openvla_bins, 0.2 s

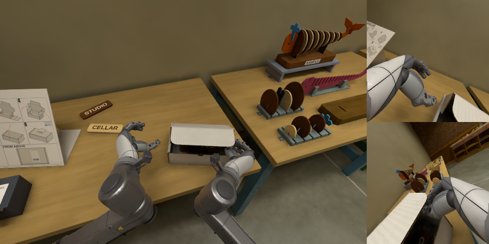R 179 77 653, -8 -42 90, 99 -13 3, 0, tips 17 40 134, 25 56 135, 6 56 134, -11 55 130. L -117 40 602, 46 -19 87, 75 60 -27, 61, tips 12 -11 134, 26 -88 135, 7 -88 135, -11 -44 71. Base. Head 8 46. Camera 640, 0 -69 -72

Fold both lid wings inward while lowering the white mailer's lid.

128 128 128 128 128 128 0 128 128 128 128 128 128 128 128 128 128 128 128 135 116 113 120 123 155 155 128 127 128 128 128 128 128 128 128 128 128 128 128 128 128 128 128
